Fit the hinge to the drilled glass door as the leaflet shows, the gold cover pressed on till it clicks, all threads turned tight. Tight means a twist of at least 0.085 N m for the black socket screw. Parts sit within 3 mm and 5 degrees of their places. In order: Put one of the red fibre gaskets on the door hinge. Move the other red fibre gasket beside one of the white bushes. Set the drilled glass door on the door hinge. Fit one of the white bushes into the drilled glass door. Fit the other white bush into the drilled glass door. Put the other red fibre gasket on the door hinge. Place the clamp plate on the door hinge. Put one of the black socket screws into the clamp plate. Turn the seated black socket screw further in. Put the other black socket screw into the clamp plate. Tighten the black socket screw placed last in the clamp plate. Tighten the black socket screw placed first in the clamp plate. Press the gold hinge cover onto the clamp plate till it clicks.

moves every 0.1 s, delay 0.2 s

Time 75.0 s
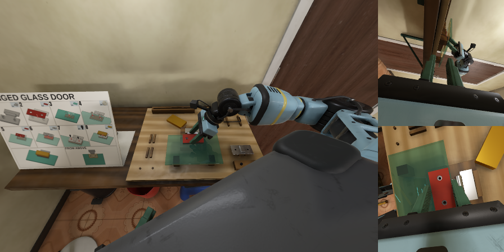C548 R504608334447585499500501600044e609562317 L471618271540499592499400499024e394600170 E473548

hold
R500502500500500500510
hold
hold
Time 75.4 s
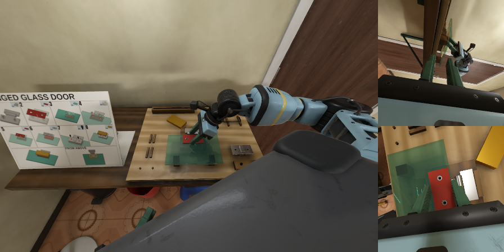C548 R504609334447585499500500600045e609562317 L471618272540499592499400499024e394600170 E473548

hold
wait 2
R500493500
R500485500
R500482500
